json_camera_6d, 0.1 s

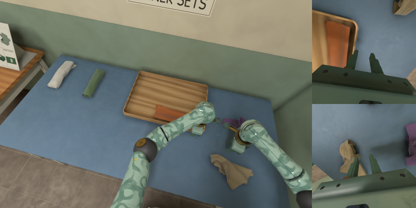R 378 218 799, -4 53 85, 49 -73 48, 31. L 196 143 835, -4 52 85, -24 82 -51, 35. Base. Camera 874, 5 -53 -85
{"right": {"position": [0.378, 0.218, 0.799], "rotation": [-0.872, -0.434, 0.228, 0.488, -0.729, 0.480], "gripper": 0.031}, "left": {"position": [0.196, 0.143, 0.835], "rotation": [0.969, 0.230, -0.089, -0.242, 0.824, -0.512], "gripper": 0.035}, "base": [0.000, 0.000, 0.000]}

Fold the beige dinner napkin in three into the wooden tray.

{"right": {"position": [0.384, 0.255, 0.784], "rotation": [-0.796, -0.530, 0.293, 0.604, -0.656, 0.452], "gripper": 0.031}, "left": {"position": [0.224, 0.168, 0.828], "rotation": [0.972, 0.218, -0.091, -0.233, 0.824, -0.516], "gripper": 0.037}, "base": [0.000, 0.000, 0.000]}
